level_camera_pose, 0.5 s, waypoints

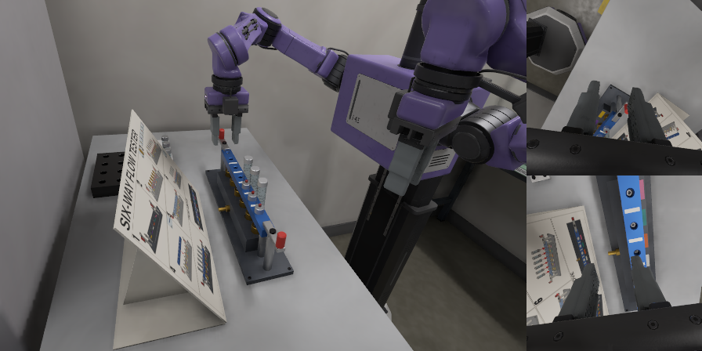R -64 322 682, 0 100 0, 94 0 34, 41. L 222 207 357, 0 100 0, -73 0 -68, 36. Base. Camera 534, 5 53 85, 100 -10 0
R484581420500600500594500534041 L555552339500600500427500432036 B500500500

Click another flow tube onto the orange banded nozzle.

R444594457500600500594500534041
